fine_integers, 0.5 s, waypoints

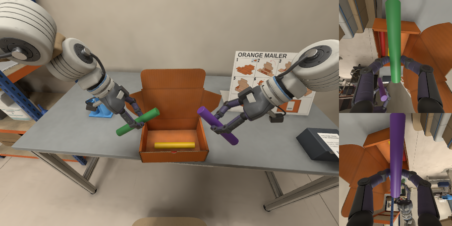R 374 -138 995, 18 54 -82, -95 31 -1, 20, tips 0 -17 145, 0 19 146. L 412 95 969, 14 -43 -89, 98 19 7, 20, tips 0 18 145, 0 -18 146. Base. Head 0 45. Camera 110 0 1299, 71 0 -71, 0 -100 0
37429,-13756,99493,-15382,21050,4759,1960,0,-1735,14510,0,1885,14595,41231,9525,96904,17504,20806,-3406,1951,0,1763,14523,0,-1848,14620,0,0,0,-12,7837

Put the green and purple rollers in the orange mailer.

37300,-13907,99543,-15385,21035,4765,483,0,975,13107,0,-2196,12174,46049,-2487,87800,19900,19767,1595,470,0,-965,13071,0,2254,12124,0,0,0,-4,7838
